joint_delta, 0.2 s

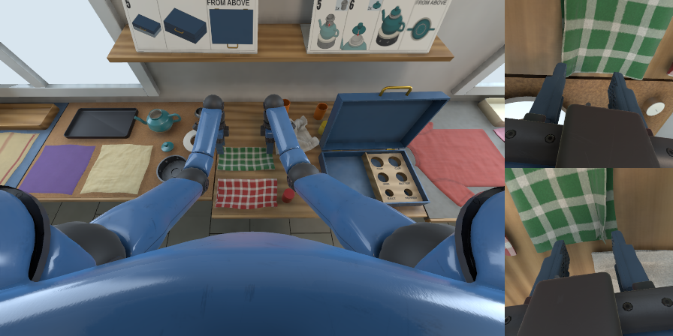R joints -14 37 60 3 -109 -75, 580 -80 54, -22 0 -98, 98 -1 -22, 50. L joints -7 33 66 2 -112 -83, 575 150 55, -22 0 -97, -97 0 22, 50. Torso joints 678. Base. Head 0 63. Camera 94 0 784, 45 0 -89, 0 -100 0

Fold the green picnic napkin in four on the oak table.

R496471577487505502500 L498473571493510500500 B500500500
